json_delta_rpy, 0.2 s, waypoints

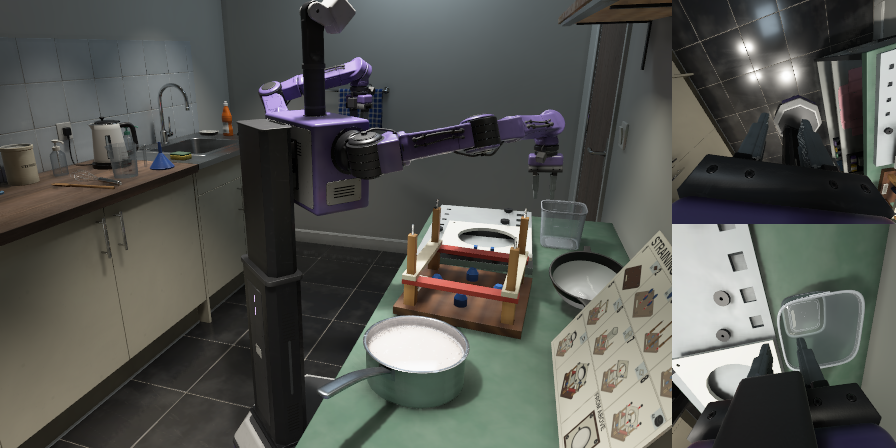R 673 -307 152, 4 -4 -100, 65 -76 6, 36. L 411 345 302, 0 1 -100, 24 -97 -1, 42. Base. Camera -607 -1293 578, 46 83 -32, 87 -49 -2

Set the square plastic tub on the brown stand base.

{"right": {"position": {"x": -3.7, "y": -2.2, "z": -19.1}, "rotation": {"roll": 0.0, "pitch": 0.0, "yaw": -0.5}}, "left": {"position": {"x": 0.0, "y": 0.1, "z": 0.0}}}
